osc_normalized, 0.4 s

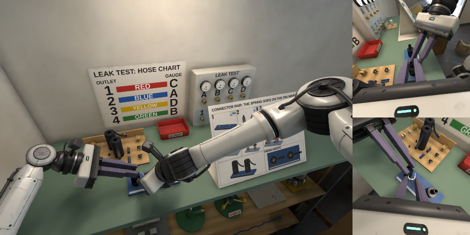R 530 7 47, 49 40 -77, 63 -78 0, 24. L 544 40 82, 5 -86 -52, -100 -5 0, 18. Base. Camera 156 -20 552, 80 -19 -56, -23 -97 0

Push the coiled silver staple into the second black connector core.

[-0.042, 0.000, 0.000, 0.000, 0.000, -0.097, 0.72, 0.000, 0.000, 0.000, 0.000, 0.000, 0.000, 0.72, 0.000, 0.000, 0.000]
